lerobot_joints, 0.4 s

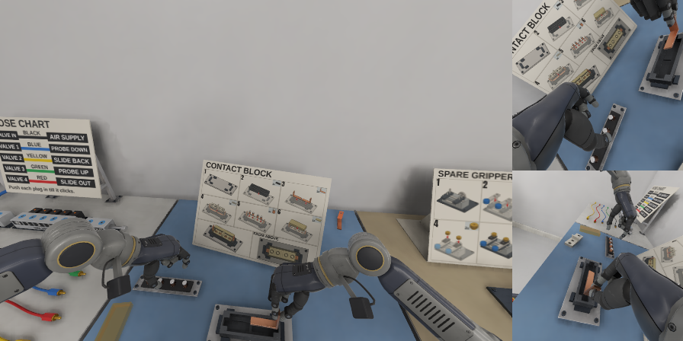R joints 63 54 -83 117 95 -73 -21, 322 -57 82, -24 27 -93, 29 94 20, 0, tips 15 38 124, 17 52 126, 6 45 63, -11 42 56, -22 42 51. L joints 77 96 -93 119 96 -47 -5, 408 201 102, 0 0 -100, -71 71 0, 35, tips 14 -12 124, 15 -81 125, 6 -43 74, -10 -40 66, -21 -39 59. Torso joints 569. Base. Camera 123 -2 574, 86 -2 -52, -3 -100 0
{"right_j1.pos": 63.1, "right_j2.pos": 53.9, "right_j3.pos": -82.7, "right_j4.pos": 117.5, "right_j5.pos": 94.6, "right_j6.pos": -73.2, "right_j7.pos": -20.9, "right_grip.pos": 0, "right_thumb_x.pos": 14.9, "right_thumb_y.pos": 37.7, "right_thumb_z.pos": 124.4, "right_index_x.pos": 16.9, "right_index_y.pos": 51.8, "right_index_z.pos": 125.8, "right_middle_x.pos": 6.1, "right_middle_y.pos": 45.2, "right_middle_z.pos": 63.0, "right_ring_x.pos": -10.5, "right_ring_y.pos": 42.3, "right_ring_z.pos": 55.9, "right_little_x.pos": -22.0, "right_little_y.pos": 41.6, "right_little_z.pos": 50.9, "left_j1.pos": 77.2, "left_j2.pos": 95.8, "left_j3.pos": -93.1, "left_j4.pos": 119.2, "left_j5.pos": 96.3, "left_j6.pos": -47.4, "left_j7.pos": -4.7, "left_grip.pos": 37, "left_thumb_x.pos": 14.4, "left_thumb_y.pos": -11.9, "left_thumb_z.pos": 124.2, "left_index_x.pos": 14.7, "left_index_y.pos": -81.0, "left_index_z.pos": 125.3, "left_middle_x.pos": 6.4, "left_middle_y.pos": -43.5, "left_middle_z.pos": 74.2, "left_ring_x.pos": -9.7, "left_ring_y.pos": -40.2, "left_ring_z.pos": 66.1, "left_little_x.pos": -21.4, "left_little_y.pos": -38.9, "left_little_z.pos": 59.3, "t1.pos": 568.8, "forward.pos": 0.0, "left.pos": 0.0, "turn_left.pos": 0.0}

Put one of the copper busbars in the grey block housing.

{"right_j1.pos": 63.2, "right_j2.pos": 52.9, "right_j3.pos": -83.9, "right_j4.pos": 115.8, "right_j5.pos": 94.5, "right_j6.pos": -73.6, "right_j7.pos": -22.5, "right_grip.pos": 0, "right_thumb_x.pos": 16.8, "right_thumb_y.pos": 47.7, "right_thumb_z.pos": 121.3, "right_index_x.pos": 18.7, "right_index_y.pos": 42.1, "right_index_z.pos": 121.9, "right_middle_x.pos": 6.1, "right_middle_y.pos": 45.0, "right_middle_z.pos": 63.2, "right_ring_x.pos": -10.7, "right_ring_y.pos": 42.6, "right_ring_z.pos": 55.6, "right_little_x.pos": -21.6, "right_little_y.pos": 41.6, "right_little_z.pos": 50.9, "left_j1.pos": 77.2, "left_j2.pos": 95.8, "left_j3.pos": -93.1, "left_j4.pos": 119.2, "left_j5.pos": 96.3, "left_j6.pos": -47.4, "left_j7.pos": -4.7, "left_grip.pos": 37, "left_thumb_x.pos": 14.4, "left_thumb_y.pos": -11.4, "left_thumb_z.pos": 124.2, "left_index_x.pos": 14.7, "left_index_y.pos": -81.3, "left_index_z.pos": 125.3, "left_middle_x.pos": 6.4, "left_middle_y.pos": -43.9, "left_middle_z.pos": 73.5, "left_ring_x.pos": -9.7, "left_ring_y.pos": -40.3, "left_ring_z.pos": 66.2, "left_little_x.pos": -20.8, "left_little_y.pos": -39.1, "left_little_z.pos": 59.2, "t1.pos": 568.8, "forward.pos": -0.2, "left.pos": 0.0, "turn_left.pos": 0.0}
